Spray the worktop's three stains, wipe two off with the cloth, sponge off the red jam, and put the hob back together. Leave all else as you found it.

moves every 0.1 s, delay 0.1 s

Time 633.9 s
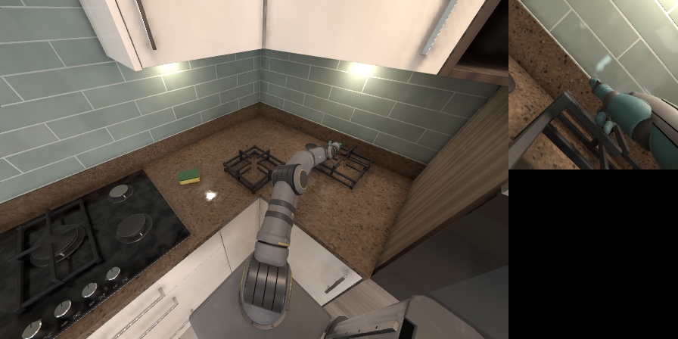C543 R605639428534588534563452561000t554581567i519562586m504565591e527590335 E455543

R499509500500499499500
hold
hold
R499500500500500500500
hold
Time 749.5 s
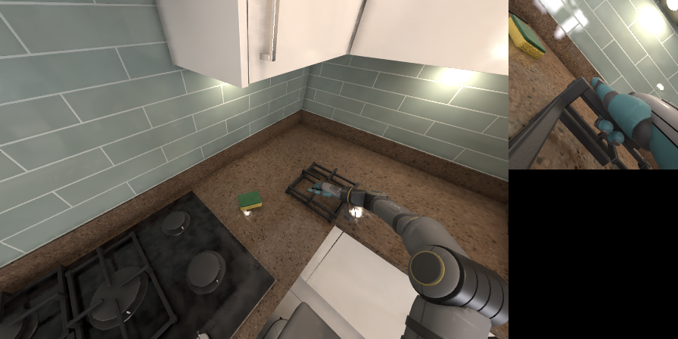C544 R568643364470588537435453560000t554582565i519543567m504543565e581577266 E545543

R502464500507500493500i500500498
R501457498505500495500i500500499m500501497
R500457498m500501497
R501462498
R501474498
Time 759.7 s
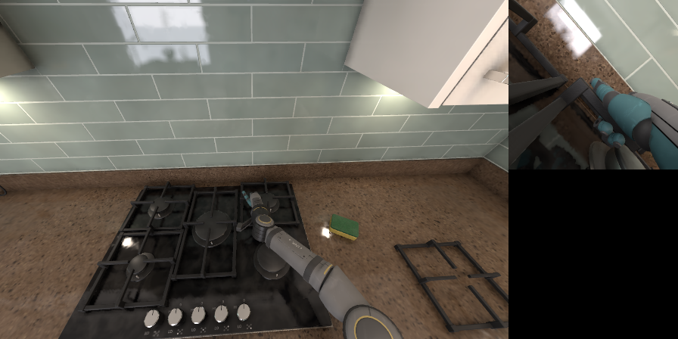C544 R501650358497588547490452587000t553582566i518542567m504540564e554605251 E587543

R500497495499499500500
hold
hold
hold
hold
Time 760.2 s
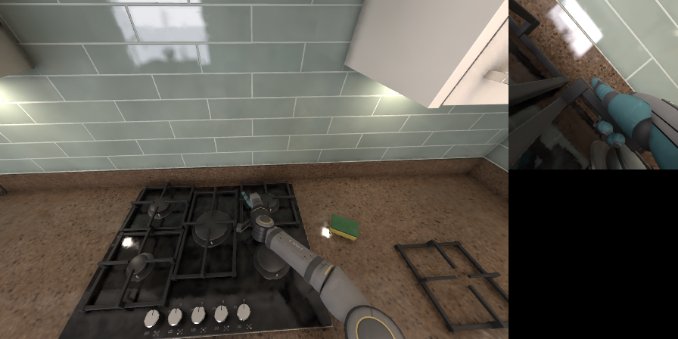C544 R500650357496588547489453588000t553582566i518542567m504540564e554605251 E587543

R501499498501500502500t500499501
Ri500503504m500503507
Rt501499501i500509512m500511518
Ri502516516m500519523
Ri501515513m500518517
Ri500513508m500513509
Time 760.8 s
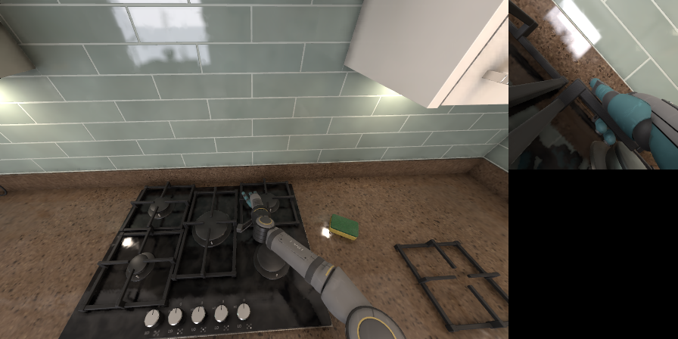C544 R500650357495588548490452587000t554581567i519550578m504549581e555606251 E587543

Rm500509504
Ri500503501m500505502
hold
hold
R501498499t501499500
R501493499
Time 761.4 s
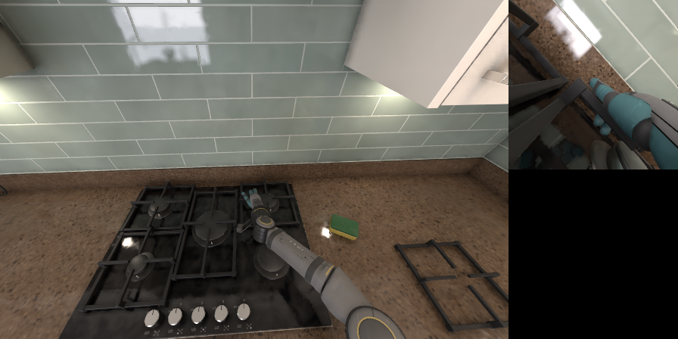C544 R500650357495588547490452587000t554581567i519562586m504565591e555606251 E587543

R501486499
R501477499t499500500
R501470499
R501466499
R501467499
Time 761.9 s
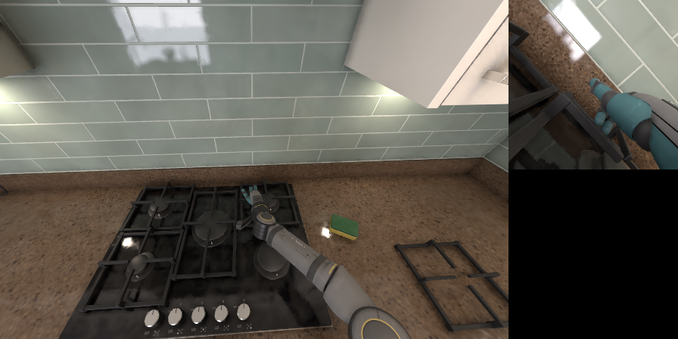C544 R500644357495588547490452587000t554580567i519562586m504565591e555603250 E587543

R501475499
hold
hold
hold
hold
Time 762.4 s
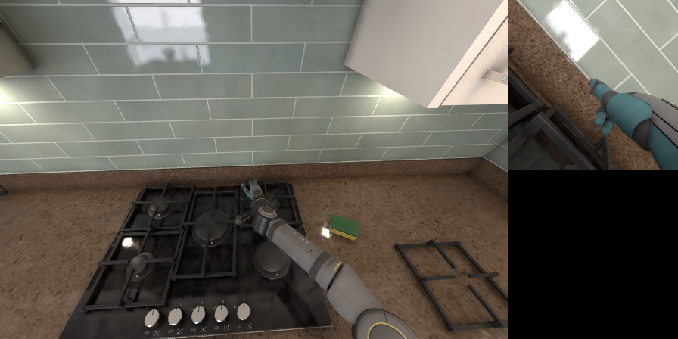C544 R500637357495588547490452587000t554580567i519562586m504565591e555598250 E587543

hold
E497500
E481500
E452500
E418500
E390500
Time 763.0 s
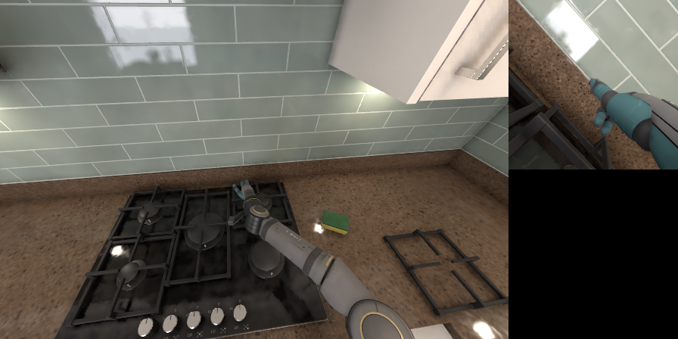C544 R487637357490588547481452586000t554580567i519562586m504565591e552598255 E581543

E379500
E387500
E413500
hold
hold
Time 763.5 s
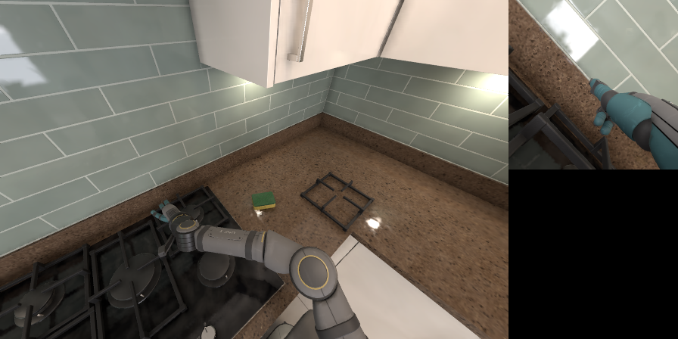C543 R419637328466588534438452562000t554580567i519562586m504565591e529598278 E548543

hold
hold
hold
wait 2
R507484495
R513468490e515483501
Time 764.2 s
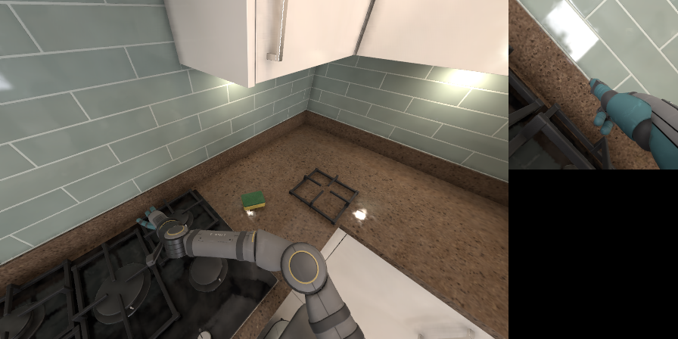C543 R416636325465588533436452560000t554580567i519562586m504565591e528597279 E546543

R520450485e523472499
R524441481e526467497
R524441482e525466494
R522448483e522470493
R515465488e514481495
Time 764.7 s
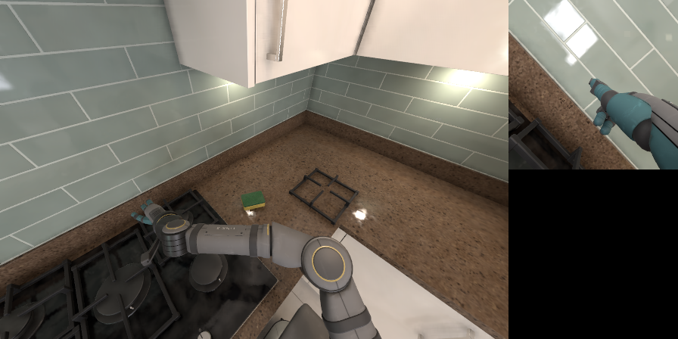C543 R424616320465588533436452560000t554580567i520562586m504565591e537586278 E546543

hold
R504492497
hold
R502498500
hold
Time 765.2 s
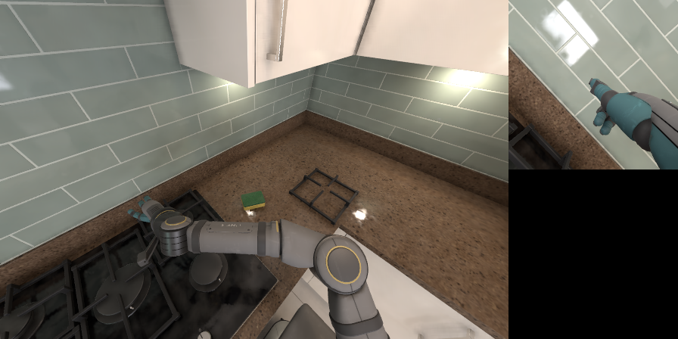C543 R426612318465588533436452560000t554580567i520562586m504565591e539584277 E546543

hold
R505504506499502498500
R515516520497507495500e499499499
R532533541494515491500e499497498
R554547564492523488500e500495498
R579554584491532486500e500494497
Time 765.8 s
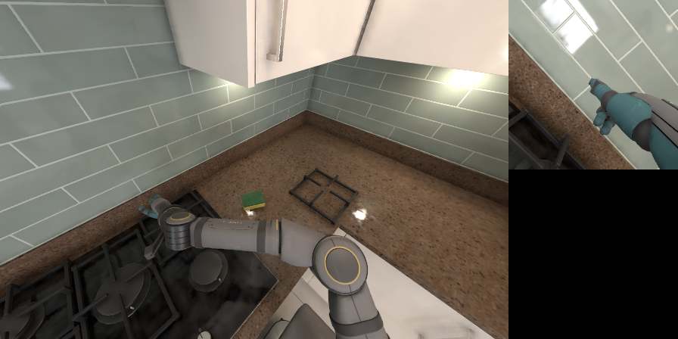C543 R431618325473591532439458567000t554580567i520562586m504565591e539583277 E546543

R603550595491539485500e501493497
R621538597493543486500e502492496
R629520589495544489500e503492496
R624504576498540492500e503492496
R607493558501534495500e502493496
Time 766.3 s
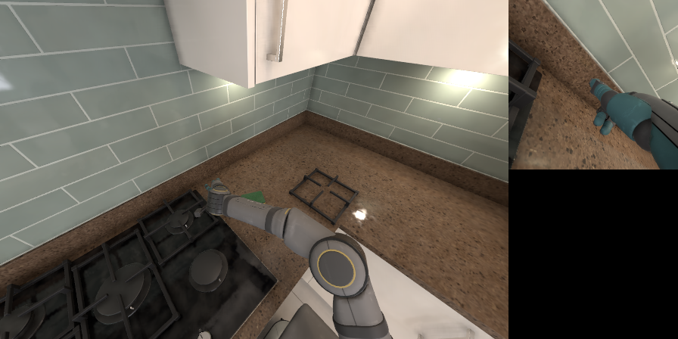C543 R476635362507596527479475595000t554580567i520562586m504565591e540580275 E546543

R580489539502525496500e501495497
R549490522e500497498
R525493510501508499500
hold
hold
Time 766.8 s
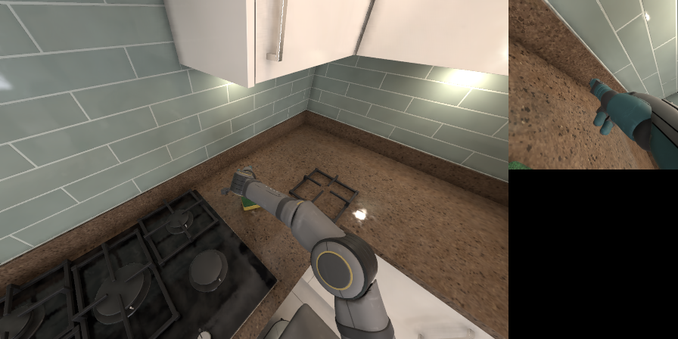C543 R496632372516595526499474597000t554580567i520562586m504565591e541579275 E546543

hold
hold
hold
hold
R500501499
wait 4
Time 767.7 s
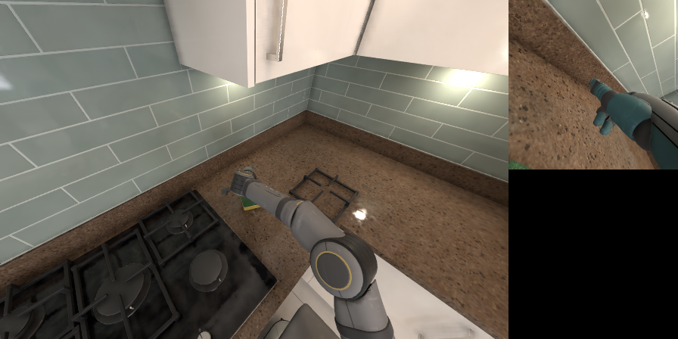C543 R496632372516595526500474597000t554580567i520562586m504565591e540579275 E546543

R502499500
R512497504500503500500
R533491512501510499500e502499499
R564481522503519499500e503497499
R595467529506528499500e504494497
R619450530509535500500e507493496
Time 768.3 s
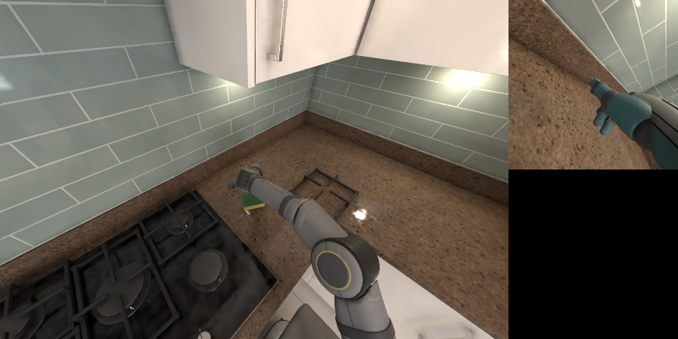C543 R507629376520595525511473596000t554580567i520562586m504565591e541578275 E546543

R632432524513538500500e508491495
R632419514516538501500e509490495
R620413503517535502500e509490494
R599417495517529502500e508491495
R573432491514521502500e506492496
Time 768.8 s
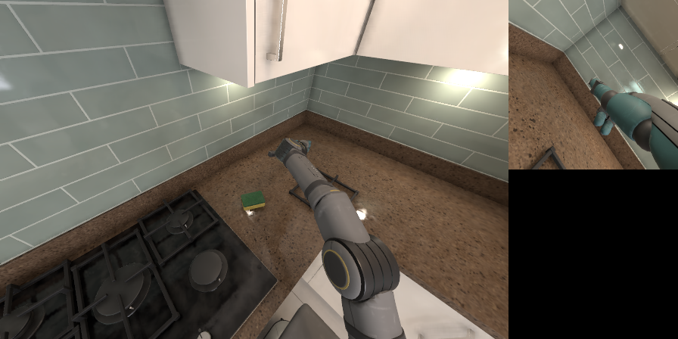C543 R554603384531591528553459574000t554580567i520562586m504565591e544575273 E546543

R545455492510513501500
R523475495
hold
R504496499
R502499499500501499500
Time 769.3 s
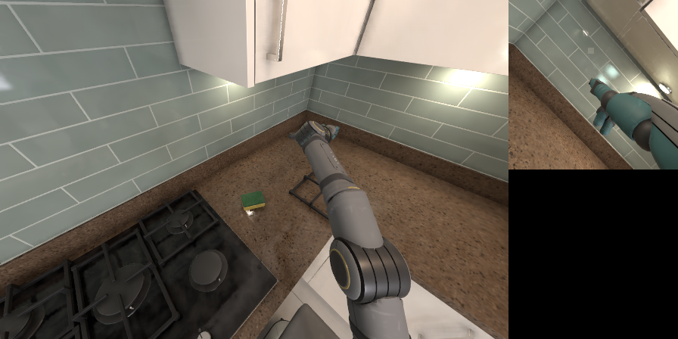C543 R569589382534588533563452561000t554580567i520562586m504565591e546573271 E546543

hold
hold
R501516499
R501532500
R500552500
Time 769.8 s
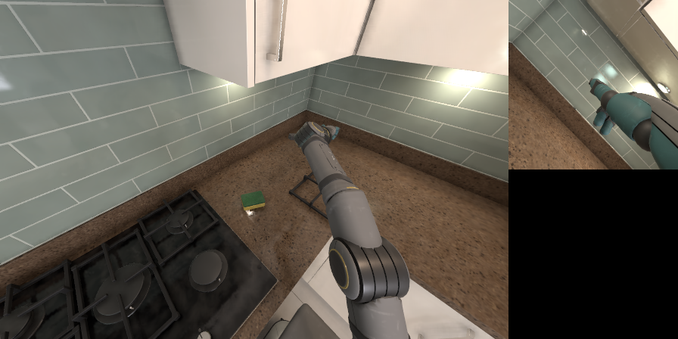C543 R569591382535588533563452561000t554580567i520562586m504565591e546573271 E546543

R501563499
R501572499
R501575499
R501576499
R500574499
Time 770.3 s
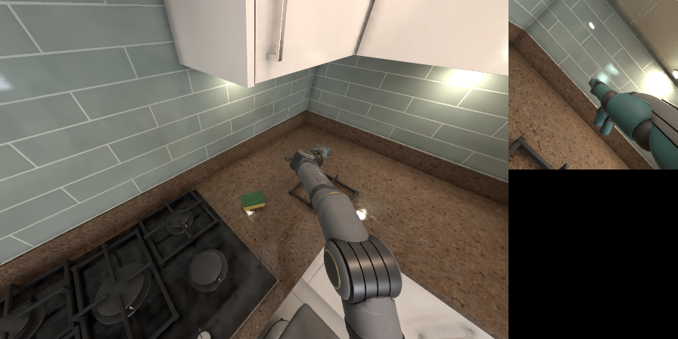C543 R569615383535588533563452561000t554580567i520562586m504565591e543573271 E546543

R500566499
R501555499
R501537499
R501520499
hold
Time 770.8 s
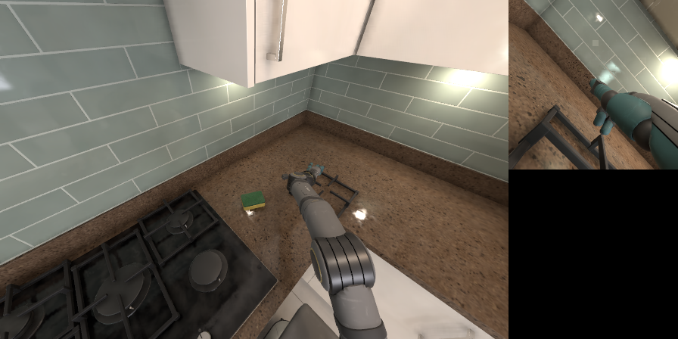C543 R569638383535588533563452561000t554580567i520562586m504565591e540580275 E546543

hold
hold
hold
R501510501
R501521502
R501530503
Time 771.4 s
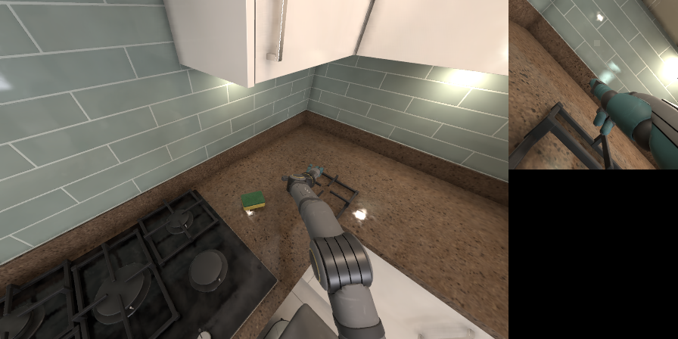C543 R569639383535588533563452561000t554580567i520562586m504565591e540582276 E546543

R501531503
R501529501
R501524500
R501516500
hold
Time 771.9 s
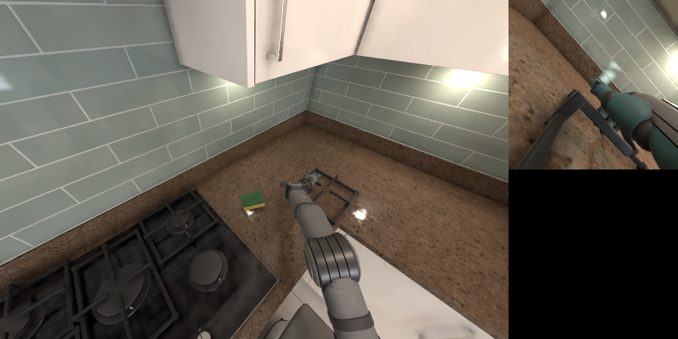C543 R569650384535588533563452561000t554580567i520562586m504565591e539588279 E546543

hold
hold
R501501499
Rt501500501
Ri499495496m500494496
Ri499487487m500485486
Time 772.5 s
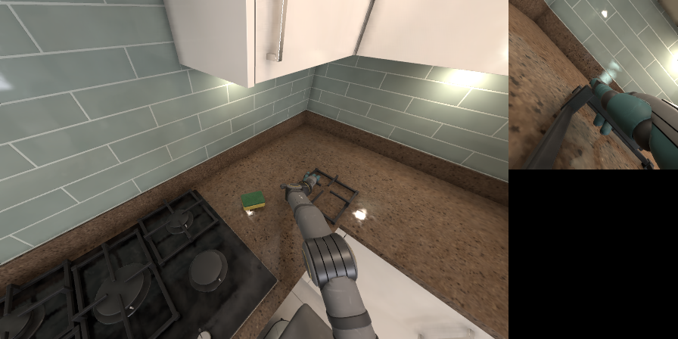C543 R569652384535588533563452561000t554581566i520562586m504565591e539589280 E546543

Rt499500500i500484481m500482479
Ri500498498m500498498
Ri500498498m500498498
Ri500498497m500498496
Ri500497495m500496495
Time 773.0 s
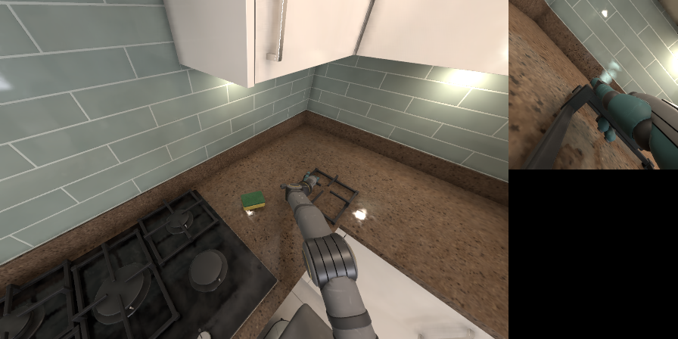C543 R569653384535588533563452561000t553582566i518550575m504551579e539589279 E546543

Ri501496494m500496494
Ri501497495m500497494
Ri500497495
R499499499499500499500i500498495m500498495
R500495498495500495500i500498496m500499496
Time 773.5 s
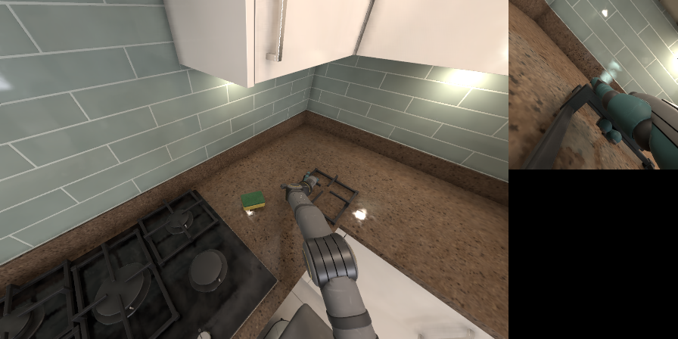C543 R569653384535588533564452561000t554582565i519546568m504545568e539589279 E546543

R501490497490500491500
R502483496488500489500m500499498
R502474497489500489500
R502465497492501492500
R501460497i500500498m500500497
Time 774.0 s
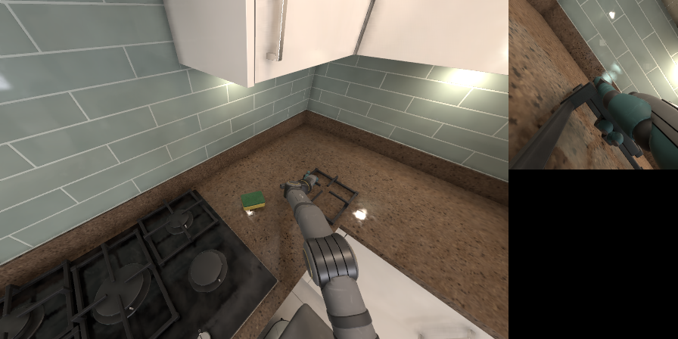C544 R570649382543587524559453566000t551585562i519543567m504541566e539589279 E546543

R500456497i500500498
R500458498498500498500
R500468498i500500498
R500480498m500501497
hold
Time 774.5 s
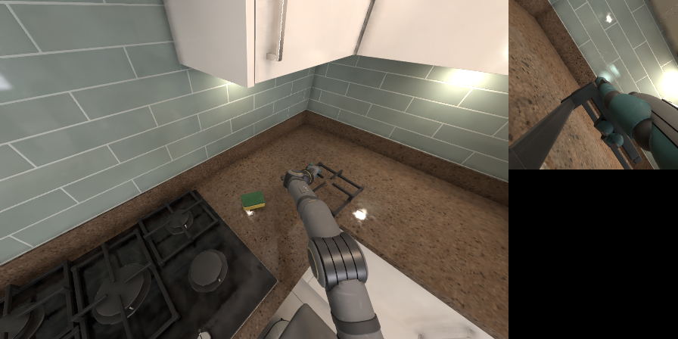C544 R570637382545586522558453566000t551585562i519542566m504540566e540584277 E546543

hold
hold
hold
hold
hold
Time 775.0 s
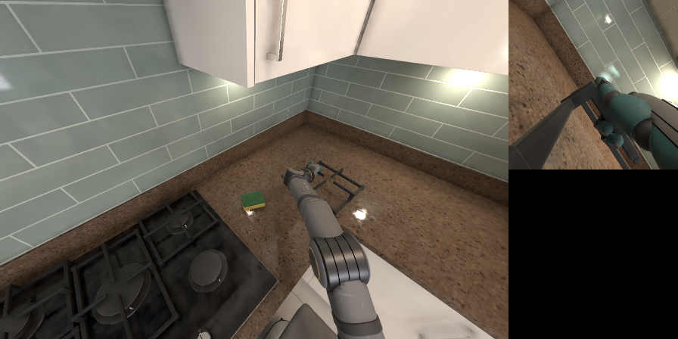C544 R570635382545586522558453566000t550585562i519542566m504540565e540584277 E546543

R500496497
hold
hold
R500496497
hold
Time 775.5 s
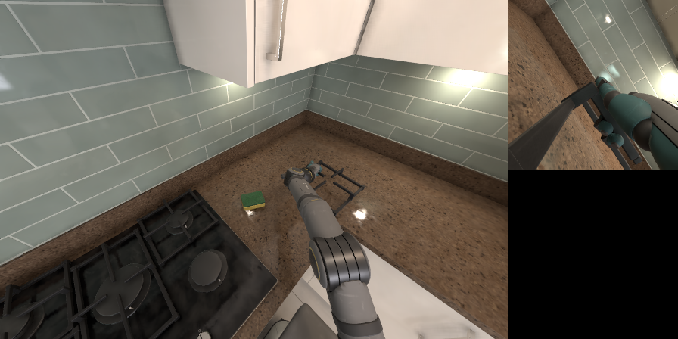C544 R570635382545586522558453566000t550585562i519542566m504540565e540584277 E546543

hold
R500496497498500498500
hold
R495489497498496498500
R487478496498490499500
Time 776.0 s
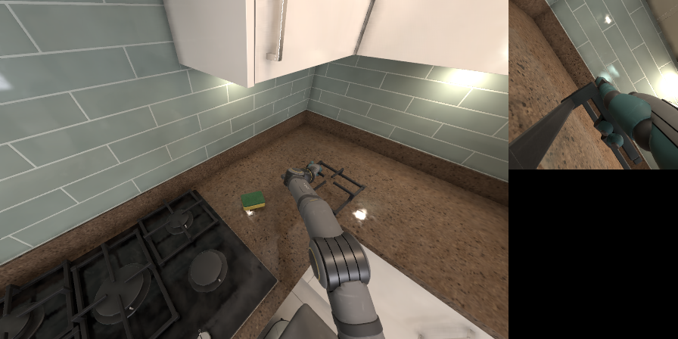C544 R570635382546586522558453567000t550585562i519542566m504540565e540583277 E546543

R478466494498483499500
R471458492498478499500m500501497
R467457490498475499500
R465459489498473499500
R464462487498473499500
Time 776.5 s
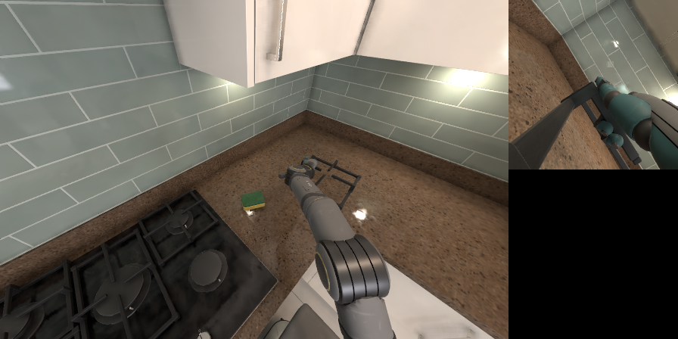C544 R563625381541586530543453577000t550585562i519542566m504539565e540572270 E546543

R464465486498473499500
R463468485499473499500
R463472484499474499500
R462475482499474499500
R462478481499474499500
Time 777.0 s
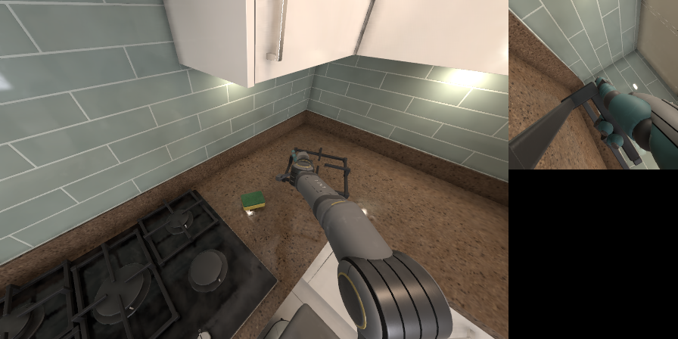C544 R548613377528586542513453587000t550585562i519542566m504539565e542561259 E546543

R462480480499473499500
R463483478499473499500
R463485477500473499500
R463487476500473499500e502490482
R463489474500473499500e498491483
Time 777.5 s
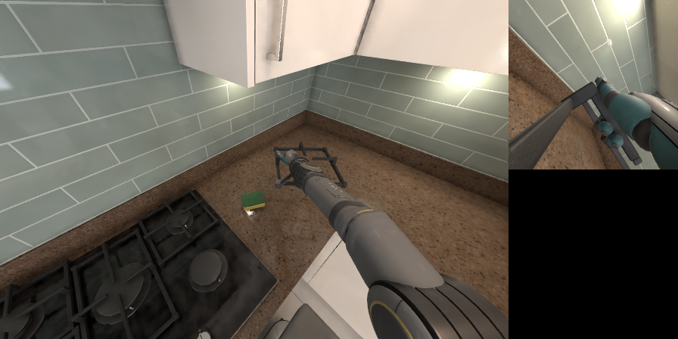C544 R534607371511587548482454587000t550585562i519542566m504539565e546555250 E546543

R461493471499472499500e493492484
R460498465497471498500e495493484
R466500466497473498500e499495487
R467498468499473498500i500500498e501496489
R467496468500473499500e501496491
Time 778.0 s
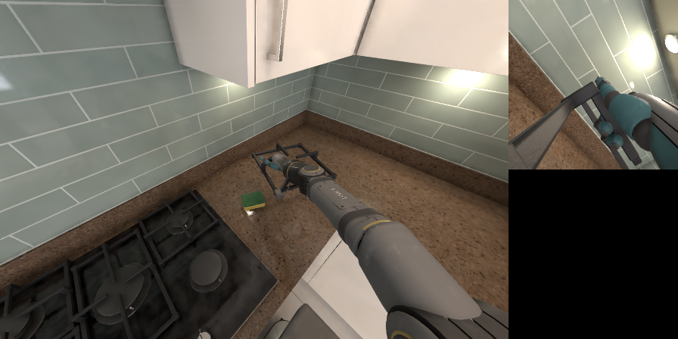C544 R517604360492587549451453574000t550585562i519542567m504539566e547552244 E546543

R467496467500473499500
R469496466501473499500
R470496465501473499500
R471496465501473499500
R472496464501474499500
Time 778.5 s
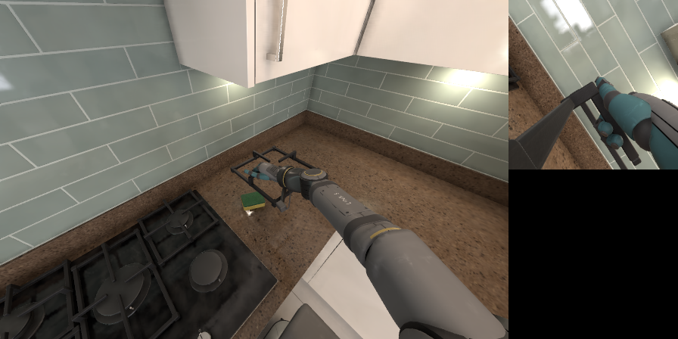C544 R505604349476587544430453554000t550585563i518542567m504539566e547551242 E546543

R473497463501474499500
R474497462501473499500
R475498462501473499500
R477499462501473500500
R478500462501473500500
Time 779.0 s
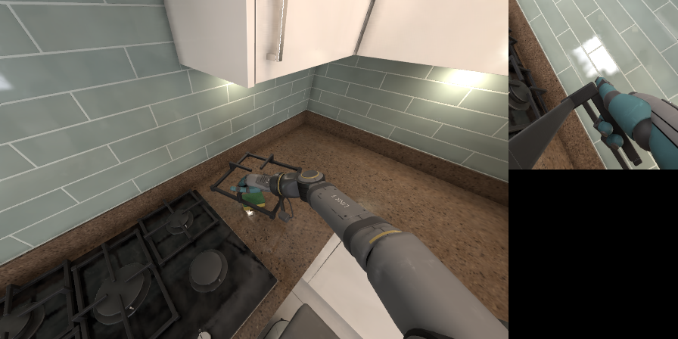C543 R494604335463587533416454527000t550585563i518542567m504539565e547551241 E546543

R479501461501473500500
R481503461501473500500
R482505460501473500500
R483507460502473500500
R485509461502473501500
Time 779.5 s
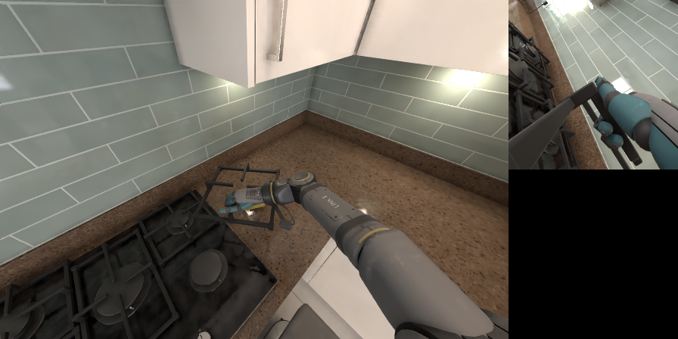C543 R485606318453587515412453494000t550585563i518542567m504539566e546551244 E546543

R486512461502473501500
R488515461501473501500
R489518461501473501500
R491521461501473501500
R492524462502473501500
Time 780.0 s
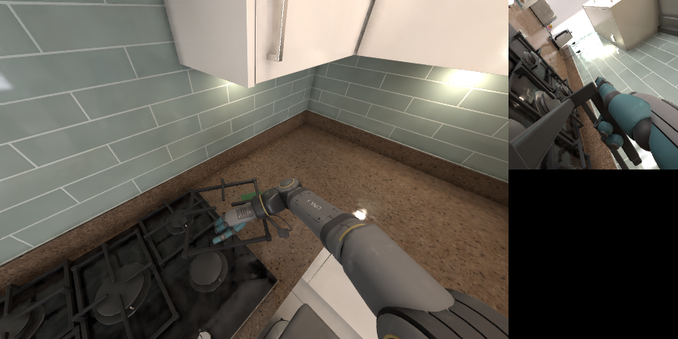C543 R480612304450587499419452466000t550585563i518542567m504539565e545553247 E546543

R494528463502473501500
R495531463502474501500
R496533465502474501500
R497533467501476501500
R499527474501480501500
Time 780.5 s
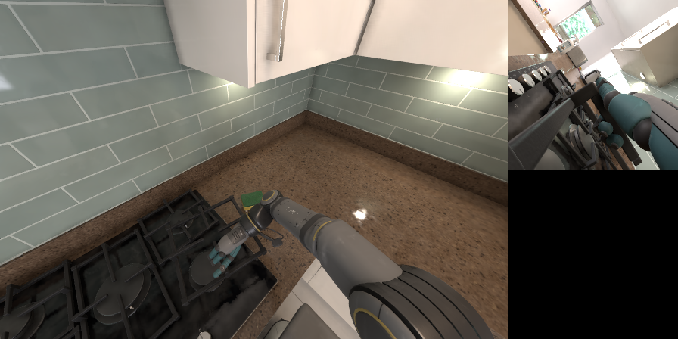C543 R477624289453586482435452441000t550585563i518541567m504539565e541557253 E546543

R500516484
R501506492
hold
hold
hold
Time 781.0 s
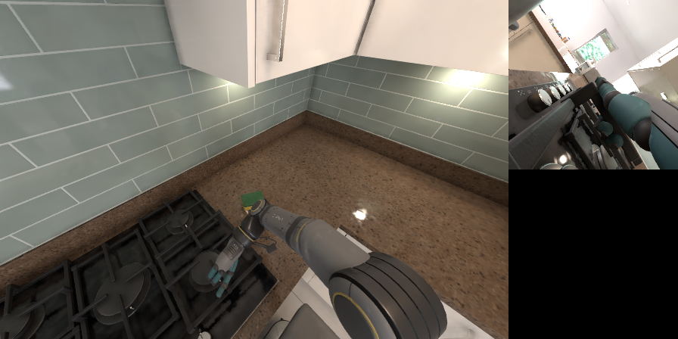C543 R476632282457586473447452431000t550585563i518541567m504539566e539560258 E546543

hold
hold
R502496501
R502496502
hold
